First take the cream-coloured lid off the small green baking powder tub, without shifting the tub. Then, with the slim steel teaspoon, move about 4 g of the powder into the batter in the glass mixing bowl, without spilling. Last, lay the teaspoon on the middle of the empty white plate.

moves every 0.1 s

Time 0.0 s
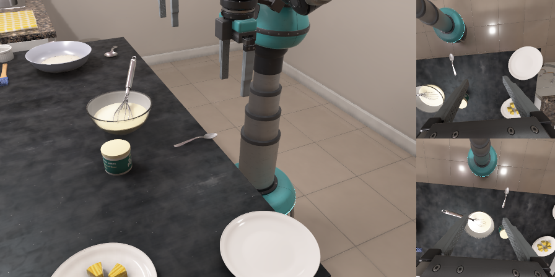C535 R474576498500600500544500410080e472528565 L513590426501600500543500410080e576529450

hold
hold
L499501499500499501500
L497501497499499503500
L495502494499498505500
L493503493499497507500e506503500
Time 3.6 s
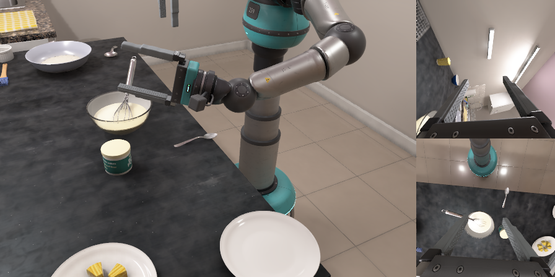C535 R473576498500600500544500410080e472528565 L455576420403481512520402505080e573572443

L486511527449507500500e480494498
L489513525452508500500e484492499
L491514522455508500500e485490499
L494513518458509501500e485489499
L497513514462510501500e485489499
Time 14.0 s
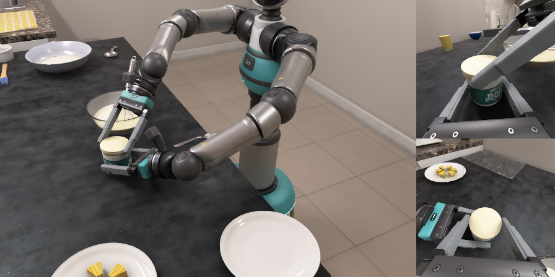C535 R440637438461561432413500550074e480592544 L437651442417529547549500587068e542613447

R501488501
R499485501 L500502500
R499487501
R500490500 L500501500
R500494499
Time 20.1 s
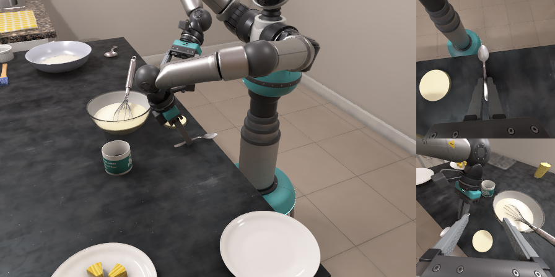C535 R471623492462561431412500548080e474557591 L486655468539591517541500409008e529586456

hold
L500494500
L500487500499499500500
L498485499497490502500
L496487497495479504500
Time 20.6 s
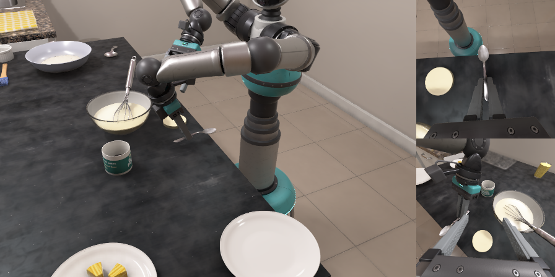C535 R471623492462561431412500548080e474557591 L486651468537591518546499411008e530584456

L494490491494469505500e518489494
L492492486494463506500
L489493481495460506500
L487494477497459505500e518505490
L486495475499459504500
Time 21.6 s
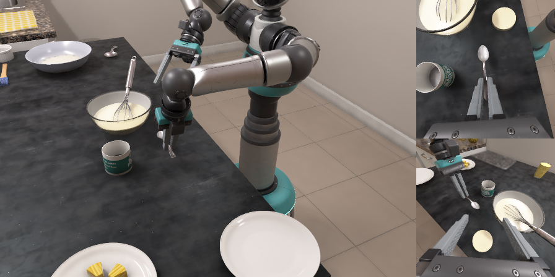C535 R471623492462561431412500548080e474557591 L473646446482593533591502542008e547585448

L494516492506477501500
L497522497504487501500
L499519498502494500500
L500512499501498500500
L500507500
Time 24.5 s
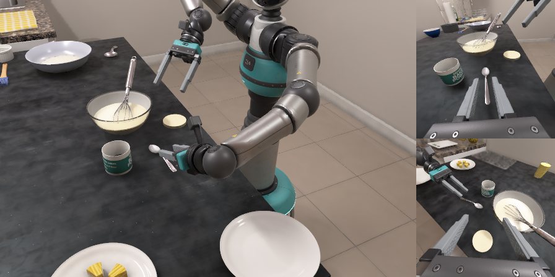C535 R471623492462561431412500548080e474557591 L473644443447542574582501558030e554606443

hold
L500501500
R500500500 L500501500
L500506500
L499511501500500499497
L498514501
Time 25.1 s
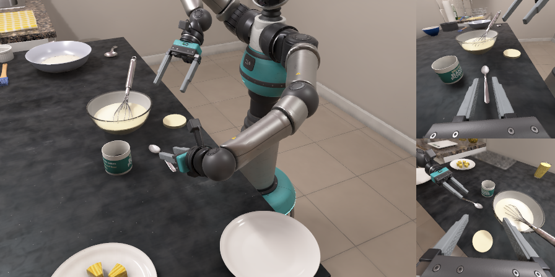C535 R471623492462561431413500548080e474557591 L473647443448543574582500558028e553608444

L498515501
L499515501
L500512500
L500508500
L500504500
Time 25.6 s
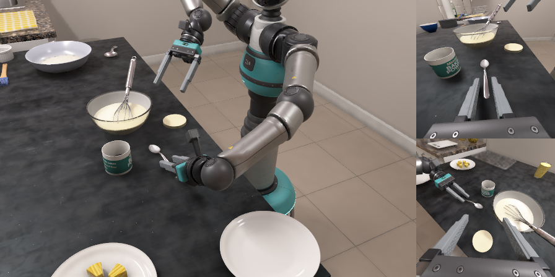C535 R471623492462561431412500548080e474557591 L473654444448543574582500558027e552611444

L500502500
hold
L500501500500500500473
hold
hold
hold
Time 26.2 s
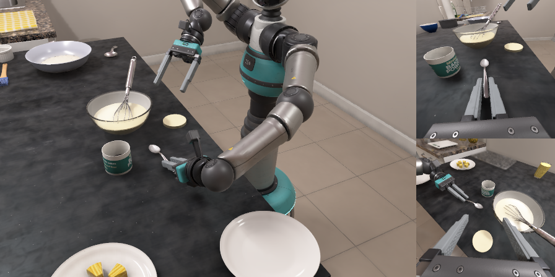C535 R471623492462561431412500548080e474557591 L473654444448543574582500558014e552611444

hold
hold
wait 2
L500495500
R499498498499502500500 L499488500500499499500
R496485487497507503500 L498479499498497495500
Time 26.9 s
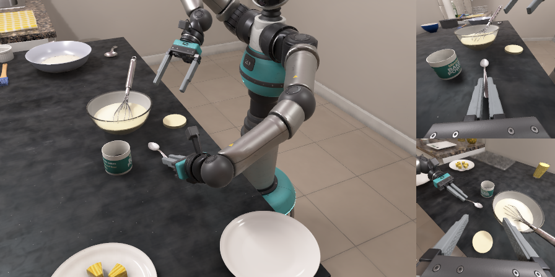C535 R471622491459560431414500551080e474557590 L473651444448544573581499559009e552610444

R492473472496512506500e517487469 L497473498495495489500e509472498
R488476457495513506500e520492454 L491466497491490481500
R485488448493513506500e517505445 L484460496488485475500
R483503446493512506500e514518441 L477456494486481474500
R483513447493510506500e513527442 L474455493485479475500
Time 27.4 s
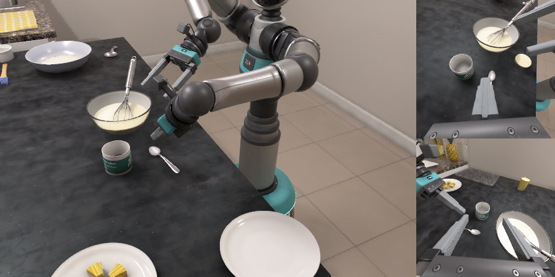C535 R463615465438548438428497570080e483558565 L465630441456576548559485579000e551590446

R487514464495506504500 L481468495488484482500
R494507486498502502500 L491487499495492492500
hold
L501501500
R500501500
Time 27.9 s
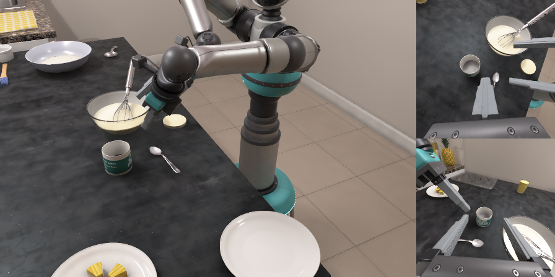C535 R461618459434544439431497572080e485564555 L461624440461584537548485586000e543581451

hold
R500500500
L503499501504505506500
L508499502508510513500
L516509502510512518500
L522521503510513520519
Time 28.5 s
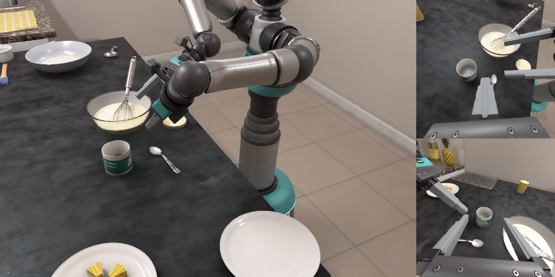C535 R461618459434544439431497572080e485564555 L465625441453573550561486578000e550587447

L524529502510512520500
L522532502509510519527
L517533502508508518500
L512531502506506516500
L506521501503504510500
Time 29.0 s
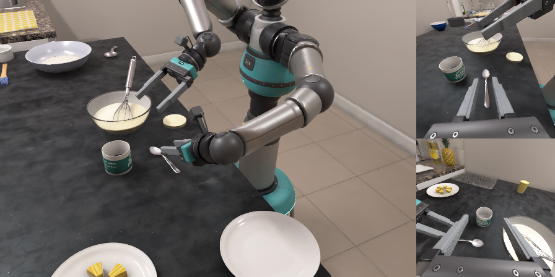C535 R461618459434544439431497572080e485564555 L475642442443545569576498565030e562604442

hold
hold
L500500500
hold
L499505500
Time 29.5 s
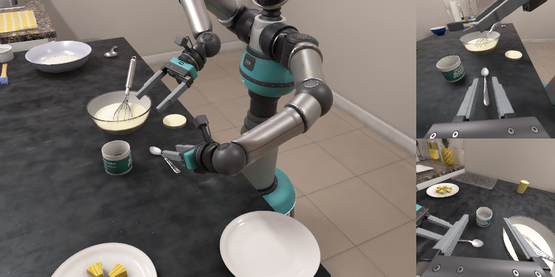C535 R461618459434544439431497572080e485564555 L476644442442542570577501563030e561605442

L499510500501500500497
L499514499
L499516499
L499515500500500499500
L499512500
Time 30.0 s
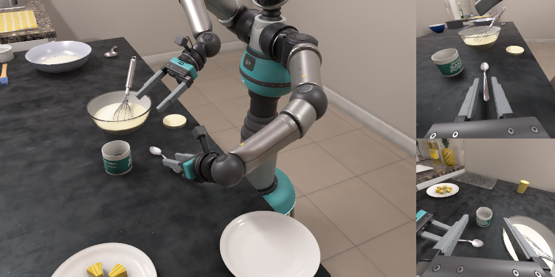C535 R461618459434544439431497572080e485564555 L475652442443542570577500563027e559609443

L500508500
L500505500
L500502500
hold
L500500500500500500473
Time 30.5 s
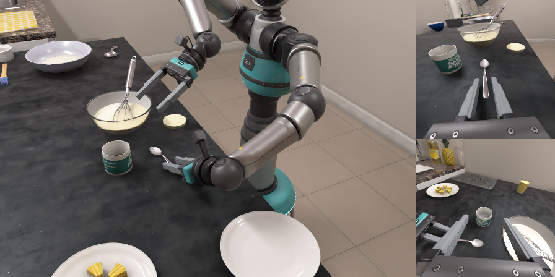C535 R461618459434544439431497572080e485564555 L475654442443542570577499563027e558610443

hold
hold
hold
hold
hold
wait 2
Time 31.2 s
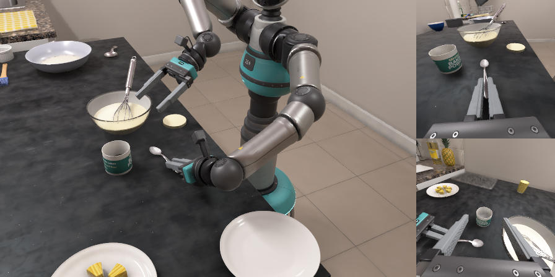C535 R461618459434544439431497572080e485564555 L475654442443542570577499563009e558610443

L500495500
L500488500
L499480499498498495500e506483498
L497474499495495489500
L490466498491491481500
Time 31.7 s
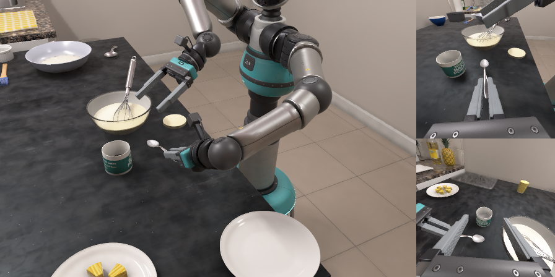C535 R461618459434544439431497572080e485564555 L474644442445552565573494568009e560603442

L482460497489486475500
L475456496487483474500
R500502498499501500500 L472455495486481475500
R498516487497504502500 L471458494485479477500e454453526
R495532476495506505500e501540468 L472463495484478479500e450461533
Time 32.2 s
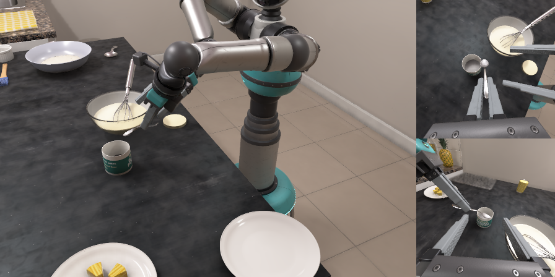C535 R460620457432542440433498574080e486566552 L461623440459585533545487588009e545580450

R492540472495506505500e495556468 L477474494484478482500e455474533
R489540477495505504500e496557475 L484487496485480485500e464486528
R488536484496504503500e499548483 L492494498490487491500
R487530490497503502500e501536489
R487523496498502502500
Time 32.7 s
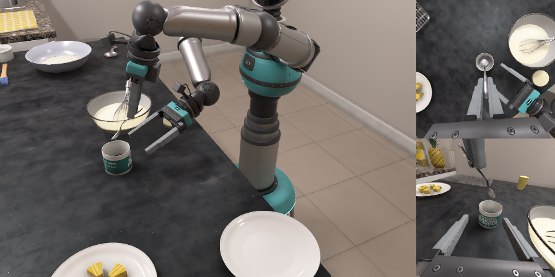C535 R453641445424532443440500580080e485593539 L454615438474597504516501599009e529572463

R489519499
R493511500499500501500
hold
hold
hold
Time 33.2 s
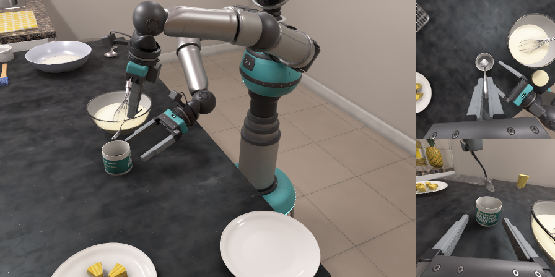C535 R451645445423530443440500580080e485598539 L454615438474597504517500599009e530572462

R496501499
R492502497
R488504495
R486505492500500499500
R485505491e500517499
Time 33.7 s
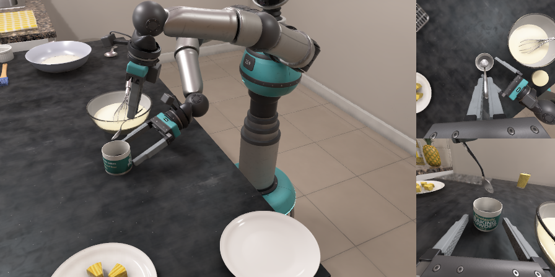C535 R445647442424531443441500580080e485601538 L454615438474597504517500599009e530572462

R486505492
R486505493
R489504492e505514497
R492504494e503515499
R496503497500500500486e501513500 L499501500
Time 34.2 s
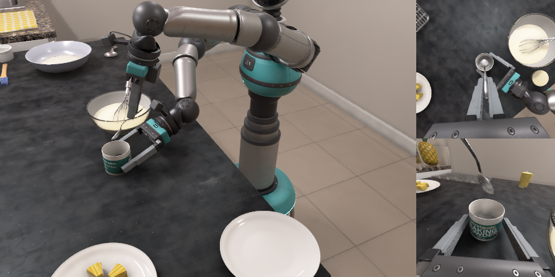C535 R439649439424531443441501580080e487609537 L454615438474597504517500599009e530572462

R498501499 L499506500500500497500
L498513500499499494500
R499500500500500500496 L496521500499499491500
L497525500499500491500
L497526501498500492500
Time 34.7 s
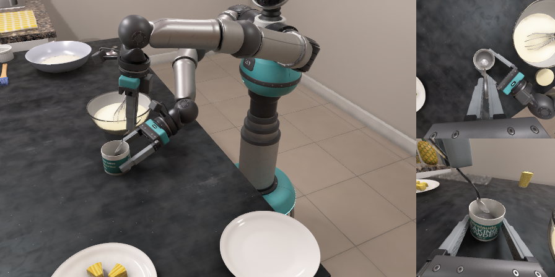C535 R439650439424532444441501581068e487611537 L453625438487599503516499599009e520578467

L498524501498500494500
R501500500 L497520501499500497500
L497515499
L498511499501500502500
L498508500501500506500
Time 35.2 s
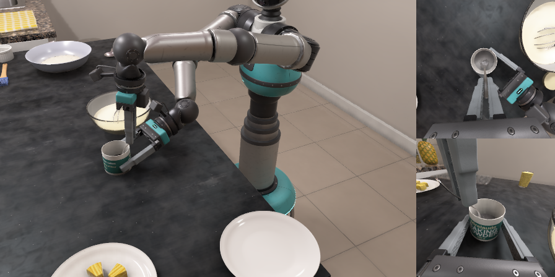C535 R439650439424532444441501580068e487611537 L451634438489599502516500599009e517583468

L498505500501500508500e527495478
L498504500502500509500e525498480
L497505500502500509500
L498503501502500509500
L500502501502500510500
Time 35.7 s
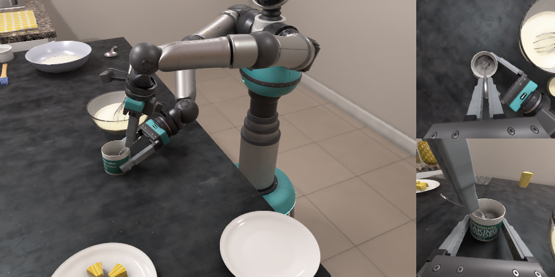C535 R439650439424532444441501580068e487611537 L450636439472596505516500599009e530581458

L501500500502500511500
L504499499502500512500
L506497498502500513500
L508495498502500513500
L508494499502500512500
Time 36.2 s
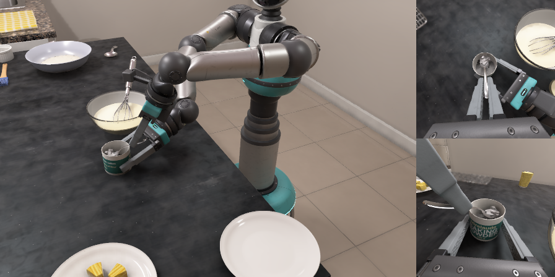C535 R439650439424532444441501580068e487611537 L453635438451587508516500599009e547583449

L507492499502500511500
L507490499502500510500
L507487499501500510500
L506486499501500509500
L506487499501500508500
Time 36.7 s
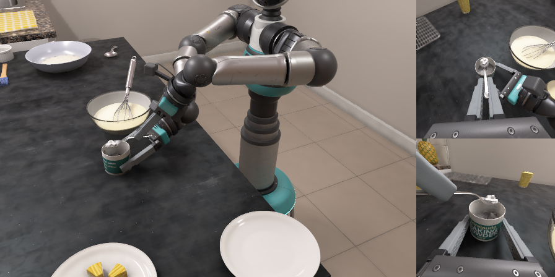C535 R439650439424532444441501580068e487611537 L457629438435576510516500599009e561586445

L505489499501501507500
L503492500501501505500
L501496500501500503500
hold
hold
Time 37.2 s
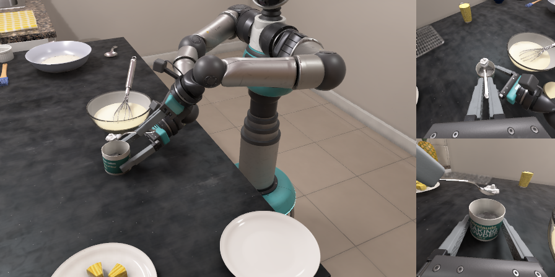C535 R439650439424532444441501581068e487611537 L458626437430571512516500599009e566588444

L500499500
hold
L500500500
hold
hold
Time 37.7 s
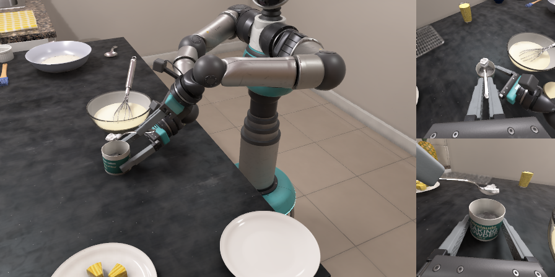C535 R439650439424532444441501581068e487611537 L458625437431571512516500599009e566588444

hold
L499495502500501500500
L499489504500503500500
L497479508500506500500
L495473512500508500500
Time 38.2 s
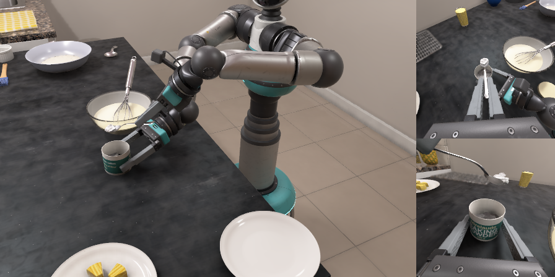C535 R439650439424532444441501581068e487611537 L457619440431571516523500597009e564586444

L494473518500510501500
L493477522500511501500
L491482526501511500500
L490487529502510499500e485489506
L491492532505506498500
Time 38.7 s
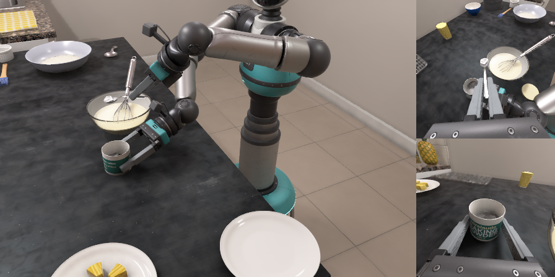C535 R439650439424532444441501581068e487611537 L453609453436571530540497591009e557581447

L491495534508503496500
L491499537510500494500
L491501537513496492500
L492503535518491488500
L493503530523487484500
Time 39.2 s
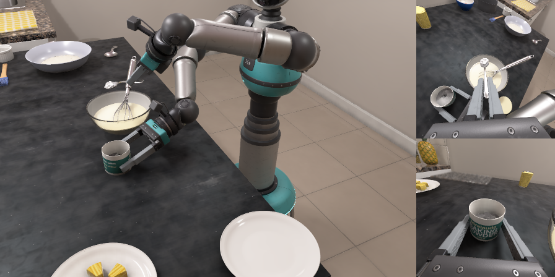C535 R439650439424532444441501581068e487611537 L448609473445571544530467590009e548578450

L495503523528483480500
L497503516531481478500
L497503508532479477500
L497502503533479477500e491507501
L498502500532479477500
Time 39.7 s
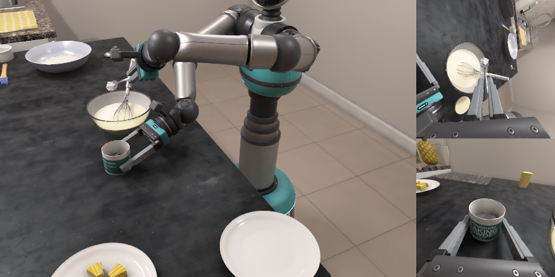C535 R439650439424532444441501580068e487611537 L446610479453560565475420555009e541581452

L497502499531479477500
L497500499532479477500
L497499498532479477500
L497498497532479477500
L497498497532480476500
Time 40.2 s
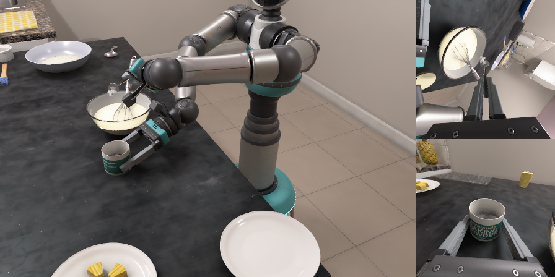C535 R439650439424532444441501580068e487611537 L445610478447538575430430486009e542586450

L497498497532480477500e512503495
L497500497531480478500
L498500497525483482500
L499500498518488486500
L500499499509494493500
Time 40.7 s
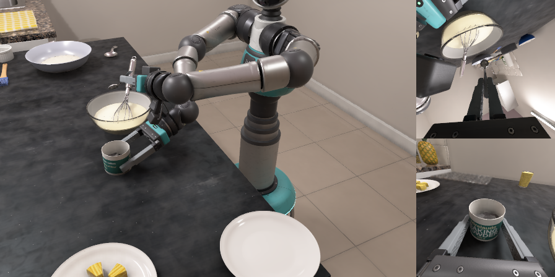C535 R439650439424532444441501580068e487611537 L444609477435524572424473441009e548588447

hold
L500500499500500500500
L500500500
hold
hold
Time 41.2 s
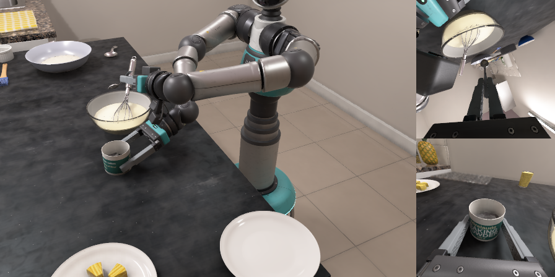C535 R439650439424532444441501580068e487611537 L444609477435524572425474440009e549588447

L500500501492505505500
L501500502484511512500
L502501504474518519500
L503501504467522525500
L504501504464524527500
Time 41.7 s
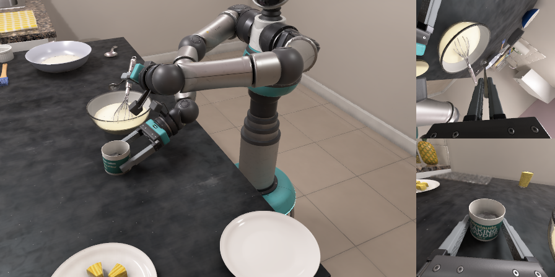C535 R439650439424532444441501581068e487611537 L445610478446537576429432483009e543587449

L504502503463524527500
L504501502462524528500e493487506
L504501502462525528500e498484506
L503499501463525527500
L502498499463524527500
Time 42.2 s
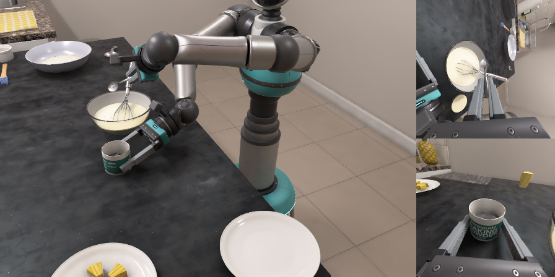C535 R439650439424532444441501580068e487611537 L446610479453562563482424562009e540581452

L503497495463524528500
L504496488464524527500
L505497477467520521500
L506497468470515515500
L509498459477506505500
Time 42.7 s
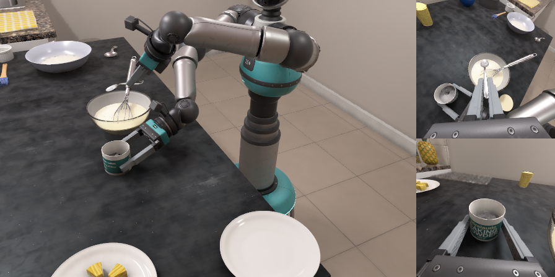C535 R439650439424532444441501581068e487611537 L449608467445575538533477592009e547578451

L509499454483497496500e502488505
L509502453485492491500
L508504456486489488500
L507510461489485483500
L505515467492483480500
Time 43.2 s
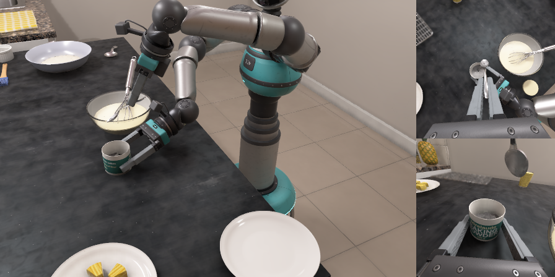C535 R439650439424531444441501581068e487611537 L453610445457590511515495599009e542572455

L503515477495485483500
L502512487497489488500
L501506493498494493500
hold
L500500500
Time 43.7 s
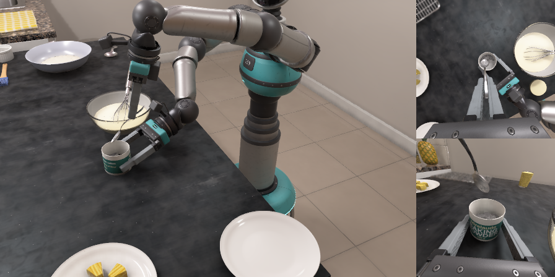C535 R439650439424532444441501581068e487611537 L454615438475597500498500600009e531572462

hold
hold
hold
hold
hold
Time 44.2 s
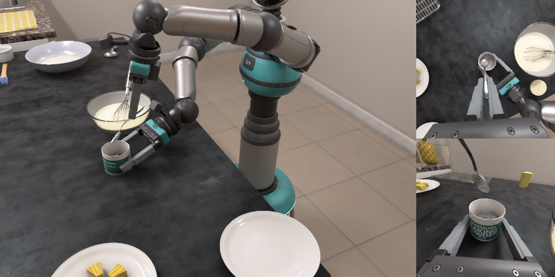C535 R439650439424532444441501581068e487611537 L454615438475597500498500600009e531572462

hold
hold
hold
hold
hold
